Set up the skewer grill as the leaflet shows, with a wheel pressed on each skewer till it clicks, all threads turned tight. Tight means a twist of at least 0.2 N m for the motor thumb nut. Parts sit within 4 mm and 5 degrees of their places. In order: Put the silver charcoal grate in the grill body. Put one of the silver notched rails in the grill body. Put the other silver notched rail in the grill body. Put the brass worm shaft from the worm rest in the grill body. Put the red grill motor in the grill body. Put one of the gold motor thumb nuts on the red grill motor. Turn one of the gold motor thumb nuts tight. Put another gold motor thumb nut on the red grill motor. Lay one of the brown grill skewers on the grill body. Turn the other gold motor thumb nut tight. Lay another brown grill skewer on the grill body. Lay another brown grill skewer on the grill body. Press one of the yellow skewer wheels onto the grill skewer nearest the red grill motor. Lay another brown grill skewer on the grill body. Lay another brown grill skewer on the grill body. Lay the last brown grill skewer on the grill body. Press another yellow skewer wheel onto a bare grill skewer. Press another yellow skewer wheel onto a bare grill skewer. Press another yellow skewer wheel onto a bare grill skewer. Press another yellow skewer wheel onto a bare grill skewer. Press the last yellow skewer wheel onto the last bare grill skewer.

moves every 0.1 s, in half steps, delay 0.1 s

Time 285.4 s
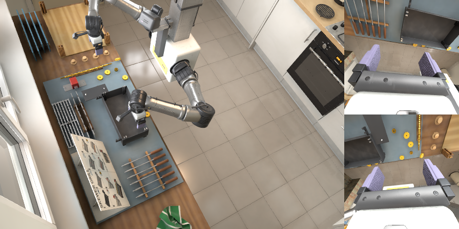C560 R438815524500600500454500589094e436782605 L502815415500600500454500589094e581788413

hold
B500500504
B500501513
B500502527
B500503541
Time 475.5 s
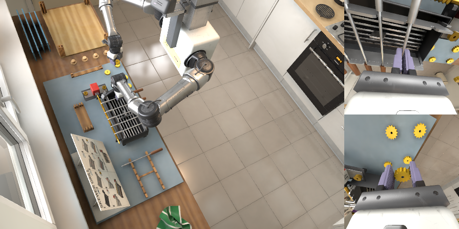C560 R463867543500600500553500585038e444792617 L475864473500600500453500589005e517788409

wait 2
L500500500
L500502500
L498508500
L498514500
L500522500
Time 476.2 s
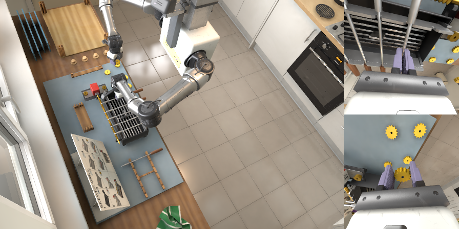C560 R463867543500600500553500585038e444792617 L475865473500600500454499589005e517789409

L500526500
L500528500
L500524500500500500519
L500516498
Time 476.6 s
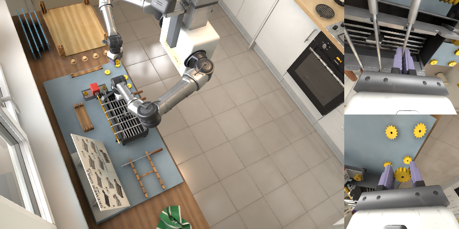C560 R463867543500600500553500585038e444792617 L475870473500600500454500589005e517792410

L500508498
L500504500
hold
hold
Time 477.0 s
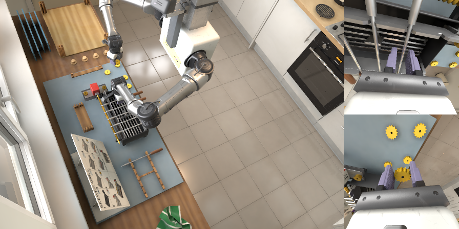C560 R463867543500600500553500585038e444792617 L475872473500600500454500589024e517794410

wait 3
L500490500
L501478498e498478499
L504458491e504466491
L507446480498500500503
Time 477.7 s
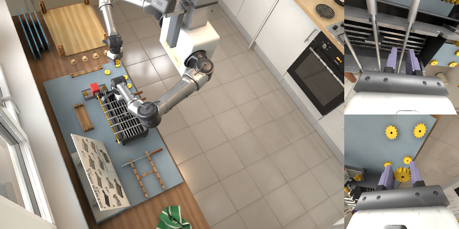C560 R463867543500600500553500585038e444792617 L475870473500600500454499589024e517792409

L517436461
L525438444
L535448425
L540462414
